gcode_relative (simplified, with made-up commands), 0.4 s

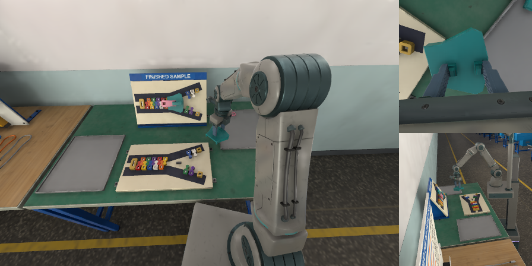R 520 173 110, 0 0 -100, 82 -57 0, 51. Base. Head 12 49. Camera 0 167 669, 65 14 -75, 21 -98 0

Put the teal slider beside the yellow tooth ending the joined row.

G91 G1 X-77.3 Y77.4 Z-0.3 A-0.2 B-0.2 C-17.3 S41.4
